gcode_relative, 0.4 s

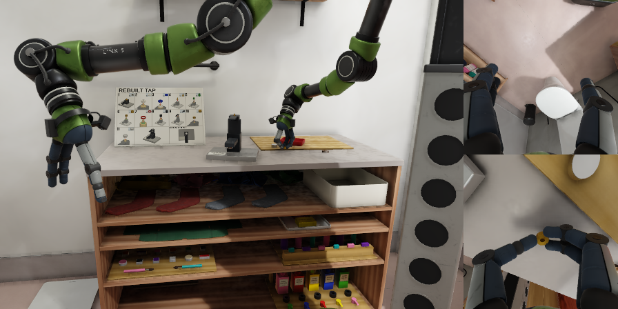R 480 -350 24, 1 1 -100, -9 -100 -1, 8, tips 0 -13 129, 12 12 130, -12 13 130. L 443 593 129, 0 0 -100, -100 0 0, 126, tips 0 75 145, 12 -74 147, -12 -74 147. Base. Camera -142 906 344, 56 -79 -24, -81 -58 1

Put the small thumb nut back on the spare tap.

T1 G91 G1 X34.5 Y34.0 Z59.5 A-1.1 B-0.1 C3.1 S0.0
